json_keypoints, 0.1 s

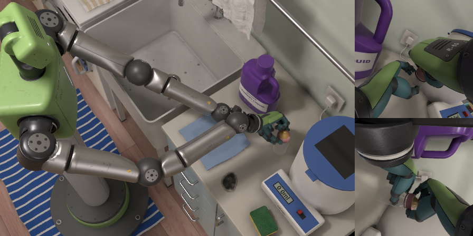R 842 -123 979, 63 -44 -64, 57 82 0, 26, tips 15 17 124, 15 73 126, 6 43 73, -10 40 65, -21 39 59. L 824 -120 939, 53 -78 -33, -83 -56 0, 43, tips 15 -33 124, 24 -91 125, 7 -89 125, -10 -43 56, -22 -41 51. Camera 491 -801 2510, -1 45 -89, 100 -7 -5
{"right": {"points": [767.0, -70.6, 1056.6, 829.0, -142.2, 979.5, 855.4, -104.4, 979.3], "thumb": [15.5, 17.2, 124.1], "index": [15.2, 73.4, 125.8], "middle": [6.5, 43.4, 73.3], "ring": [-9.6, 39.9, 65.4], "little": [-21.5, 39.3, 59.1]}, "left": {"points": [760.2, -26.1, 978.3, 797.6, -137.7, 939.1, 849.5, -102.7, 939.1], "thumb": [14.8, -32.6, 124.2], "index": [23.7, -91.2, 125.2], "middle": [6.6, -89.2, 124.8], "ring": [-9.9, -42.5, 56.1], "little": [-21.7, -41.3, 50.8]}}

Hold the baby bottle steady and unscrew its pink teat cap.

{"right": {"points": [758.9, -84.5, 1056.4, 835.8, -137.1, 979.2, 848.6, -109.5, 979.1], "thumb": [16.4, 34.8, 121.1], "index": [17.1, 55.8, 120.9], "middle": [6.5, 43.3, 70.9], "ring": [-9.6, 40.0, 62.5], "little": [-20.9, 39.3, 56.5]}, "left": {"points": [760.3, -26.0, 978.0, 803.8, -133.5, 938.8, 843.5, -106.7, 938.8], "thumb": [18.8, -55.5, 115.2], "index": [22.6, -78.5, 125.4], "middle": [6.2, -78.4, 123.7], "ring": [-10.4, -42.0, 56.7], "little": [-21.3, -41.3, 50.7]}}
